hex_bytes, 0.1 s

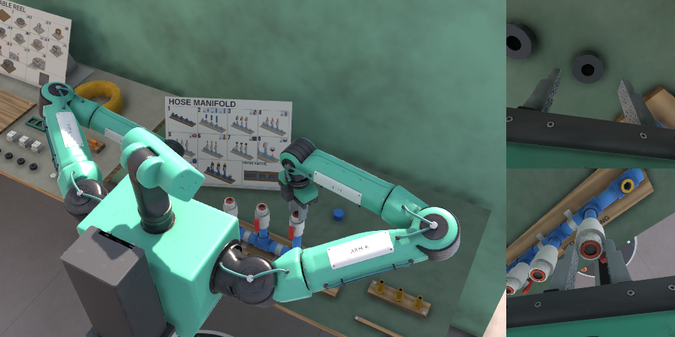R 65 1199 1010, 0 100 0, 56 0 -83, 33. L -305 1392 1231, -1 100 0, 100 1 0, 72. Base. Camera 1443, -3 71 70, 100 5 0

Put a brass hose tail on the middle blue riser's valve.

802800781800800800B2980080080080080080058E800800800
